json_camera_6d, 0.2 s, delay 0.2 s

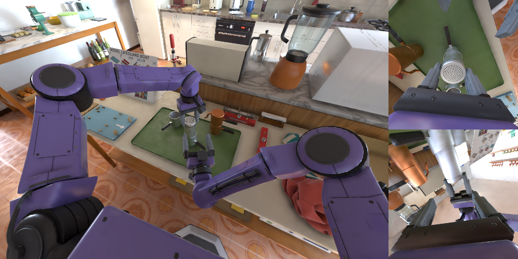R 10 34 574, -12 -83 55, -97 -2 -24, 86. L -20 -40 649, 0 66 75, -93 28 -25, 57. Base. Camera 632, 0 -66 -75
{"right": {"position": [0.010, 0.034, 0.574], "rotation": [-0.207, 0.559, 0.803, -0.971, -0.016, -0.239], "gripper": 0.086}, "left": {"position": [-0.020, -0.040, 0.649], "rotation": [0.378, 0.695, -0.611, -0.926, 0.282, -0.252], "gripper": 0.057}, "base": [0.000, 0.000, 0.000]}

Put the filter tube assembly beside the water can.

{"right": {"position": [0.010, 0.034, 0.574], "rotation": [-0.207, 0.559, 0.803, -0.971, -0.016, -0.239], "gripper": 0.086}, "left": {"position": [-0.020, -0.009, 0.686], "rotation": [0.377, 0.696, -0.611, -0.926, 0.282, -0.250], "gripper": 0.047}, "base": [0.000, 0.000, 0.001]}
